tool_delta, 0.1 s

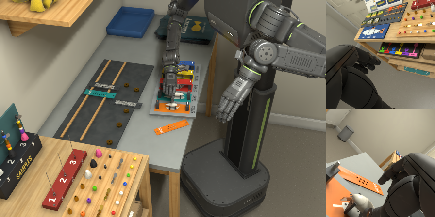R 20 1076 1257, -5 89 -45, -3 -45 -89, 27, tips 13 13 105, 13 68 105, 5 37 62, -8 34 56, -18 33 50. L 192 757 829, 0 100 0, 77 0 64, 81, tips 13 10 103, 18 -89 104, 3 -90 105, -11 -90 102, -24 -88 86. Base. Camera 1963, -1 67 74, 100 2 0

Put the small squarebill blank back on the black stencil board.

R500500500500500500494t500503500i500496500m500500500r500500499l500500499 L500500500500500500500 B500500500
